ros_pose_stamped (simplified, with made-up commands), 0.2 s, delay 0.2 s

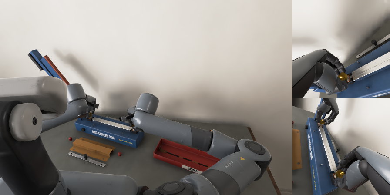R 527 -58 108, 4 3 -100, 87 48 5, 19, tips 17 29 124, 25 64 125, 6 66 125, -13 40 67. L 599 184 109, 5 21 -98, -100 4 -4, 20, tips 16 -29 124, 25 -65 125, 6 -65 125, -13 -40 67. Camera -93 -185 673, 83 9 -55, 10 -99 -2
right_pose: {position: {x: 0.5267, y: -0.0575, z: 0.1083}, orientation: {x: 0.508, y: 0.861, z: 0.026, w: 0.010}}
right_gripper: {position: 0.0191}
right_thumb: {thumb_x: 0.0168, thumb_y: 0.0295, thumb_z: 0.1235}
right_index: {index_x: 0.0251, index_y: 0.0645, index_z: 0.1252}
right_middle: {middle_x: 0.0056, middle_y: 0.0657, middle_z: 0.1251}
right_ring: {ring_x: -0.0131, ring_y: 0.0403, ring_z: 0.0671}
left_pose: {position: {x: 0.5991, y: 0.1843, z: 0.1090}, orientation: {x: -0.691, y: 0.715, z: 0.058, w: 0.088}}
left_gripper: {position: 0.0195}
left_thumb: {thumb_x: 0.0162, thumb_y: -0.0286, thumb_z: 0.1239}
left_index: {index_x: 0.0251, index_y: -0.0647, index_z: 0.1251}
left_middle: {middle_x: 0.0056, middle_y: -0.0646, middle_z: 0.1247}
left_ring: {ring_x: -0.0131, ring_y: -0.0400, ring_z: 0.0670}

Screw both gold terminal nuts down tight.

right_pose: {position: {x: 0.5263, y: -0.0579, z: 0.1082}, orientation: {x: 0.509, y: 0.860, z: 0.025, w: 0.009}}
right_gripper: {position: 0.0003}
right_thumb: {thumb_x: 0.0217, thumb_y: 0.0669, thumb_z: 0.1062}
right_index: {index_x: 0.0231, index_y: 0.0428, index_z: 0.1170}
right_middle: {middle_x: 0.0056, middle_y: 0.0458, middle_z: 0.1156}
right_ring: {ring_x: -0.0131, ring_y: 0.0403, ring_z: 0.0641}
left_pose: {position: {x: 0.5989, y: 0.1841, z: 0.1087}, orientation: {x: -0.689, y: 0.717, z: 0.060, w: 0.088}}
left_gripper: {position: 0.0007}
left_thumb: {thumb_x: 0.0212, thumb_y: -0.0669, thumb_z: 0.1057}
left_index: {index_x: 0.0231, index_y: -0.0436, index_z: 0.1171}
left_middle: {middle_x: 0.0056, middle_y: -0.0469, middle_z: 0.1161}
left_ring: {ring_x: -0.0131, ring_y: -0.0400, ring_z: 0.0640}
